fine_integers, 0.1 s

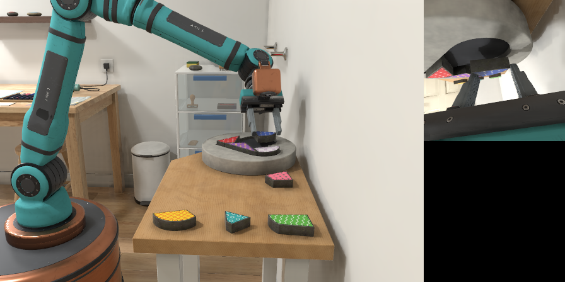R 773 -269 68, 3 -77 -64, 100 5 -1, 54. Camera 601 -1197 329, 3 95 -30, 100 -4 0
77268,-26931,6843,16510,17340,-7852,5360

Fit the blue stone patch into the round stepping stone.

77253,-26884,6094,16510,17338,-7846,4913
